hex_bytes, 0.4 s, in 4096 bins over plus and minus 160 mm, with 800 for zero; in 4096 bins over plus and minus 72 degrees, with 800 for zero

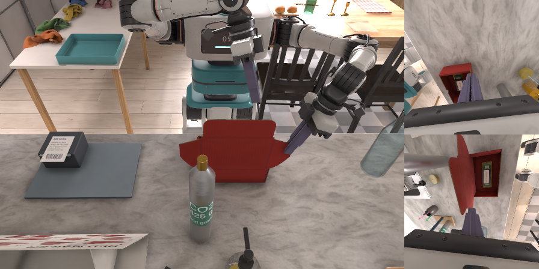R 154 456 609, 29 92 -27, 24 20 95, 0. L 268 603 554, -32 95 -1, 1 -1 -100, 2. Base. Camera 776, 1 70 71, 100 -2 0

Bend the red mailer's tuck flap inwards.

6D757B8D07CF7B2697FFF800800800800800800FF1800800800
